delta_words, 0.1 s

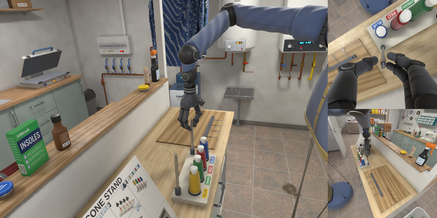R 100 544 1039, 1 100 0, -79 1 -62, 21, tips 0 -23 176, 15 21 178, -15 21 178. Base. Camera 1600, -3 39 92, 100 7 0

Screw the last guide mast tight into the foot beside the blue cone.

R left 2 near 2 ccw 25t500500500i500500500m500500500 B500500500
